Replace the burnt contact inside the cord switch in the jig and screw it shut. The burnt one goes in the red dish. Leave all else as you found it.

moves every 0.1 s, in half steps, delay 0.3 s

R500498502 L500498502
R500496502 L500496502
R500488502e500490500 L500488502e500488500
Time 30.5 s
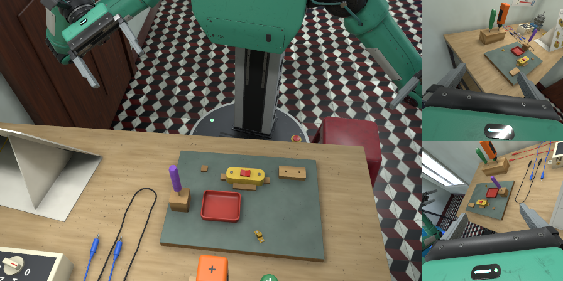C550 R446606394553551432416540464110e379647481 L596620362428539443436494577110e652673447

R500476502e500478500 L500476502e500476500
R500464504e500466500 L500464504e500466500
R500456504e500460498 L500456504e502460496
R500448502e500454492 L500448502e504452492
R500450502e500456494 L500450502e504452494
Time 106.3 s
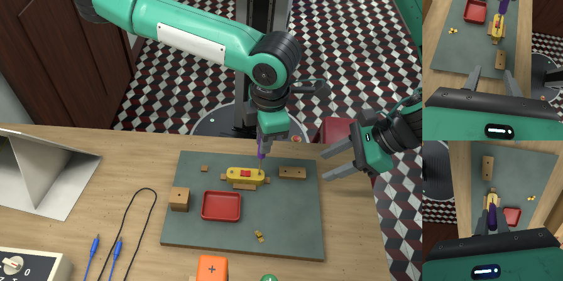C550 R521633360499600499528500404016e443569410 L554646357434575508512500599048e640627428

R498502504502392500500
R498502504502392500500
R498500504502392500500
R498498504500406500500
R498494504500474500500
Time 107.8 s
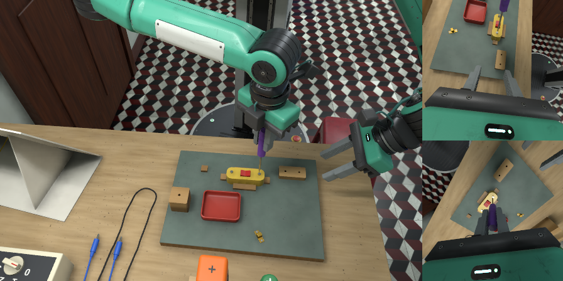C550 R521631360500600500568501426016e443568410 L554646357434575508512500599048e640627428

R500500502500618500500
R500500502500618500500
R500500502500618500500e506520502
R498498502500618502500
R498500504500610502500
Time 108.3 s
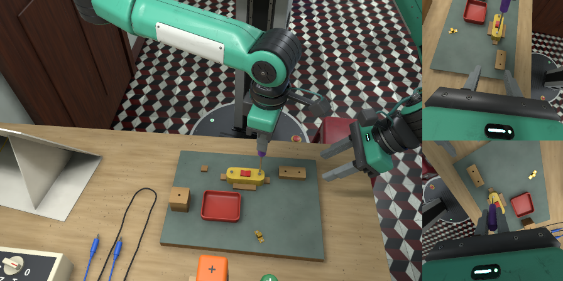C550 R521631360500600500463500407016e443570410 L554646357434575508512500599048e640627428

R500500504500568500500
R500498502
hold
R500498502498500500500
hold
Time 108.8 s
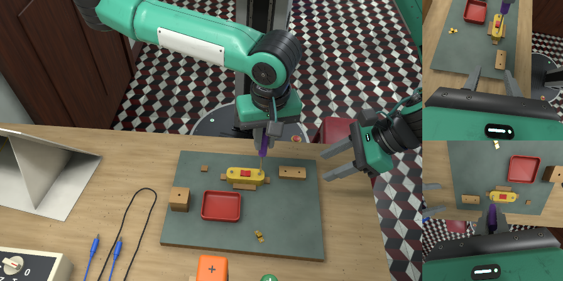C550 R521632360500600501401500488016e444574411 L554646357434575508512500599048e640627428

hold
R496498502500492500500
R496500502500486500500
R496502500500490500500
R496500500
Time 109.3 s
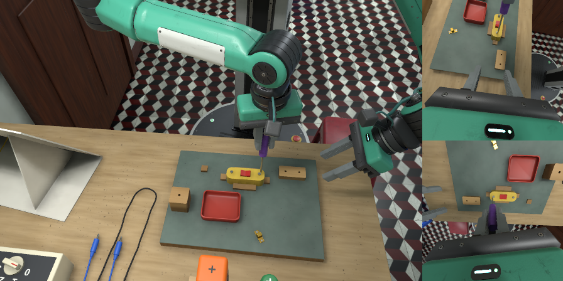C550 R522632360500600500401500490016e444574411 L554646357434575508512500599048e640627428

R494500500
R494500500500496500500
R498500502500480500500
R502500506500460500500
R502500506498426500500
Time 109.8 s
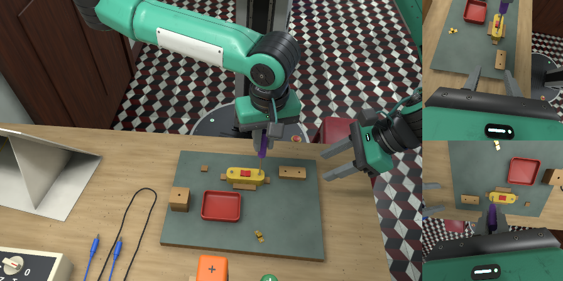C550 R521632360500600500401500483016e443574411 L554646357434575508512500599048e640627428

R500500504500396500500
R500502504500386500500
R498502504500384500500
R498500504500382498500
R498502504502382500500
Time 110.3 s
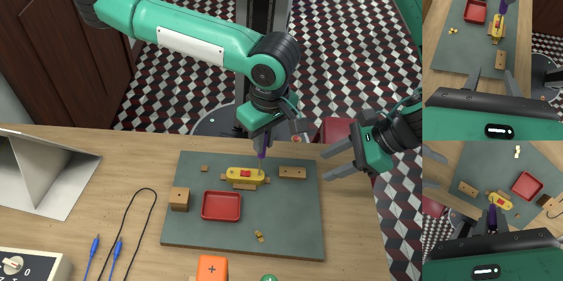C550 R521633360500600500418500443016e443572410 L554646357434575508512500599048e640627428

R500502504502382500500
R498502504502382500500
R498502504500382500500
R498502504500382500500
R496502504502382500500
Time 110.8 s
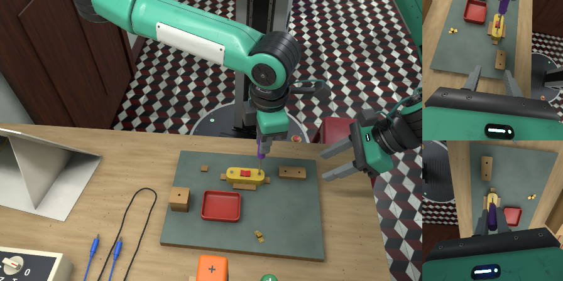C550 R521633360499600500526500403016e443568410 L554646357434575508512500599048e640627428

R496502504502384500500
R496502504500384500500
R496500504500382500500
R496500502500382500500
R498498502500396502500
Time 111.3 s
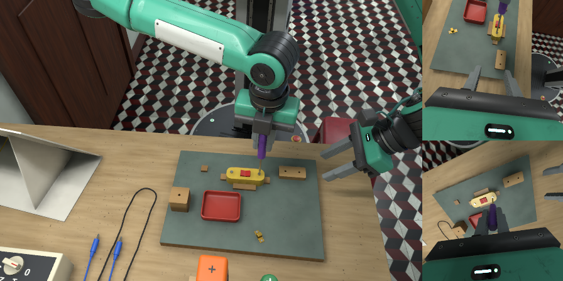C550 R521633360500600499598500481016e443566409 L554646357434575508512500599048e640627428

R498494502500468502500
R498488504500548502500
R498488504500594500500e502510500
R500494502500612500500
R500498502500616500500
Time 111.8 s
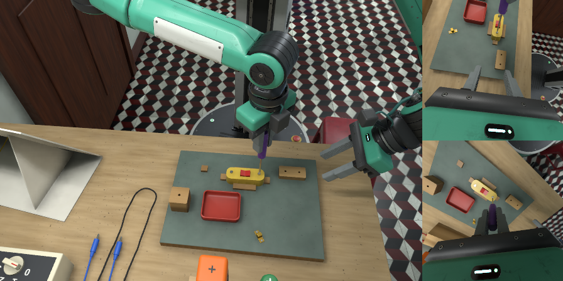C550 R521632360500600500580500561016e443564409 L554646357434575508512500599048e640627428

R500498502500616500500
R500498504500618500500
R500498504500618500500
R500498504498618500500
R500498502498618500500
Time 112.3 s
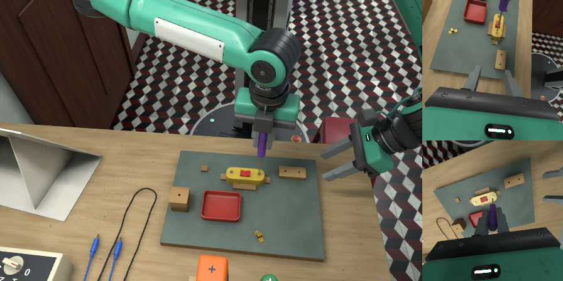C550 R521631360500600500594500465016e443566409 L554646357434575508512500599048e640627428

R500498502500618500500
R500500504500618500500
R500500504500618500500
R500498502500618500500
R500498502500618500500e506520502
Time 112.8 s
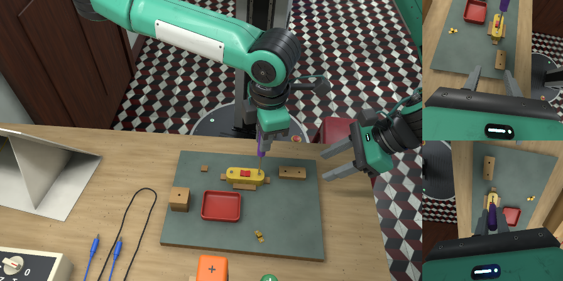C550 R521631360500600500520500402016e443568410 L554646357434575508512500599048e640627428

R500500504500610502500
R500500504500568502500
R498498502498524500500
R498498502
R498498502500500500500
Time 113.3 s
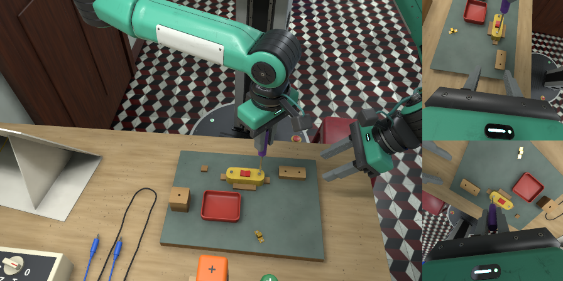C550 R521632360500600501415500447016e443572410 L554646357434575508512500599048e640627428

hold
hold
R498500502500496500500
R498502502500492500500
R498502500
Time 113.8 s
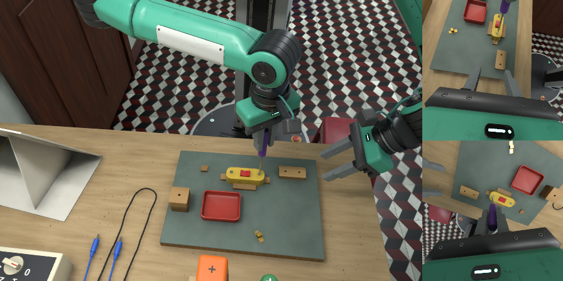C550 R521632360500600500410500456016e443572410 L554646357434575508512500599048e640627428

R496500500
R494500498498498500500
R496500498498496500500
R498502502500480500500
R502500506500458500500
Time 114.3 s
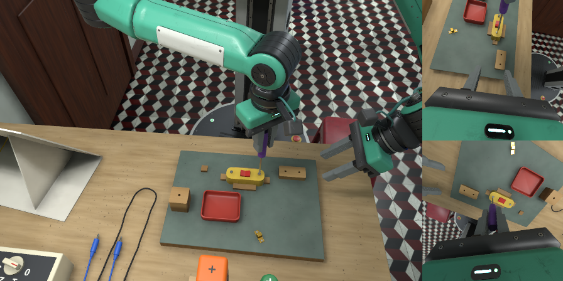C550 R521632360500600501412500453016e443572410 L554646357434575508512500599048e640627428

R502500506498430500500
R500500504498406500500
R498500504500394500500
R498500504502392500500
R498502504502392500500
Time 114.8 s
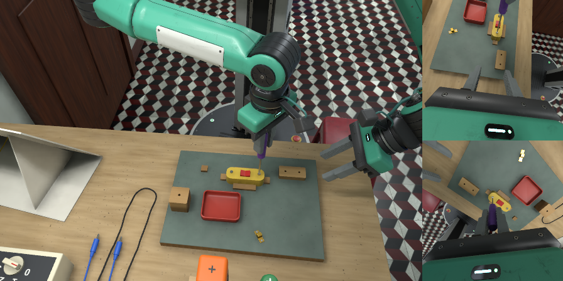C550 R521633360499600500431500427016e443571410 L554646357434575508512500599048e640627428

R498502504500392500500
R498500504500392500500
R498502504502392500500
R498502502502392500500
R498502504500392500500
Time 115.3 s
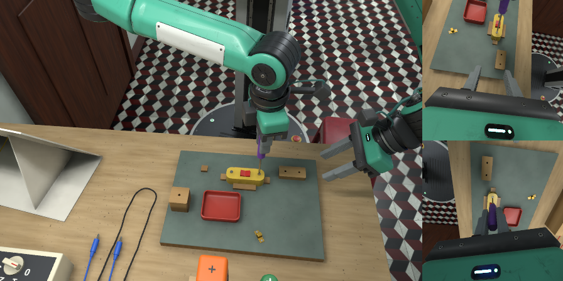C550 R521633360500600499526500403016e443568410 L554646357434575508512500599048e640627428

R498502504500392500500
R496500504500392500500
R496500502502392500500
R498498502502406500500
R498494504500474500500
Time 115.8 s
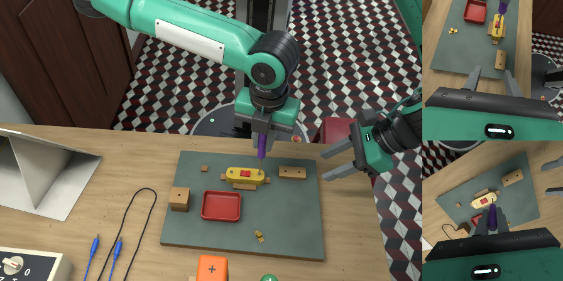C550 R521633360500600499596500472016e443566409 L554646357434575508512500599048e640627428

R498488504500550500500
R498488502500594500500
R500494502500612500500
R502498502500616500500e506516500
R500498502500616500500
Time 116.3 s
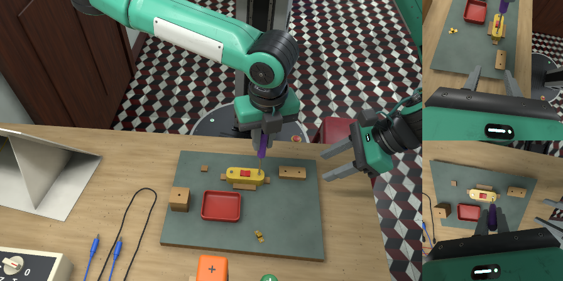C550 R521632360500600500599500513016e442564409 L554646357434575508512500599048e640627428

R500498502500618500500
R500498502500618500500
R500498504500618500500
R500498502500618502500
R500498502500618502500
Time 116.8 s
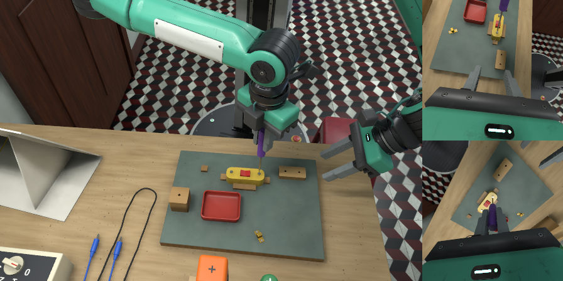C550 R521631360500600500566500425016e443567410 L554646357434575508512500599048e640627428

R500498502498618500500
R500500504498618500500
R500500504500618500500
R500500502500618500500
R500500502500610500500e506520502
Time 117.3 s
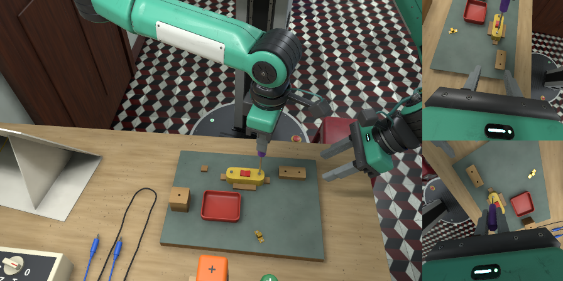C550 R521631360500600500451500413016e443569410 L554646357434575508512500599048e640627428

R500498502500568500500
R498498502500524502500
hold
hold
R498500504500488498500
